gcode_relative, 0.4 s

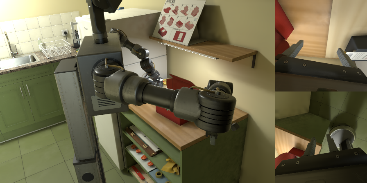R 493 -233 177, 14 24 -96, -56 -78 -27, 35. L 396 537 112, 41 11 -91, -22 97 2, 110. Base. Camera 111 -1036 843, 7 90 -43, 99 -12 -8

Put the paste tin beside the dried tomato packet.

T1 G91 G1 X2.0 Y5.1 Z-0.2 A0.2 B-0.2 C0.6 S34.7
T2 G91 G1 X-22.6 Y15.2 Z-0.1 A0.0 B0.0 C2.2 S109.6
M100 (base) 0.0 0.0 -1.9
